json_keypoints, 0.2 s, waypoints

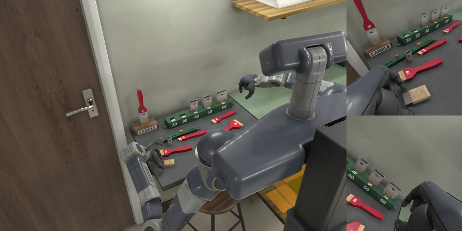R 566 -240 162, 29 2 -96, 95 9 30, 16, tips 15 25 124, 15 68 125, 6 44 74, -10 40 66, -21 39 60. L 477 245 25, -13 -42 -90, -96 29 0, 25, tips 15 -19 124, 15 -75 125, 7 -43 74, -10 -40 66, -22 -39 59. Base. Camera -401 527 959, 74 -30 -60, -42 -90 -7
{"right": {"points": [530.9, -242.0, 276.3, 549.2, -241.3, 156.3, 583.3, -238.3, 166.9], "thumb": [15.1, 25.0, 124.3], "index": [15.4, 68.2, 125.3], "middle": [6.5, 43.6, 74.3], "ring": [-9.8, 40.5, 66.2], "little": [-20.9, 39.2, 59.8]}, "left": {"points": [492.7, 295.0, 132.8, 455.7, 251.2, 25.0, 499.2, 238.2, 24.9], "thumb": [14.8, -18.6, 124.2], "index": [15.0, -74.7, 125.2], "middle": [6.7, -43.5, 74.1], "ring": [-9.9, -40.1, 65.9], "little": [-21.6, -38.7, 59.5]}, "base": [0.0, 0.0, 0.000]}

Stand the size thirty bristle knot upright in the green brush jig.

{"right": {"points": [530.9, -241.9, 276.3, 549.5, -241.2, 156.4, 583.1, -238.1, 166.8], "thumb": [15.2, 24.9, 124.3], "index": [15.3, 67.9, 125.2], "middle": [6.4, 43.7, 74.5], "ring": [-9.8, 40.5, 65.5], "little": [-20.6, 39.2, 60.0]}, "left": {"points": [492.6, 294.7, 125.3, 458.8, 250.0, 17.4, 496.1, 238.8, 17.4], "thumb": [14.8, -23.6, 124.2], "index": [15.0, -70.7, 125.2], "middle": [6.7, -43.5, 74.2], "ring": [-9.9, -40.1, 65.6], "little": [-21.3, -38.6, 59.5]}}
